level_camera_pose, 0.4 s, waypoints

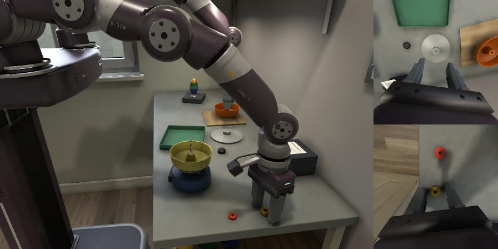R 177 423 441, -1 100 -1, -41 0 91, 47. L 147 291 842, 0 100 0, 32 0 95, 55. Base. Camera 437, -1 41 91, 100 2 0
R544606360499600499459500591047 L537573461500600500532500595055 B500500500

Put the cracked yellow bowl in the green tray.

R544575360 L520568430
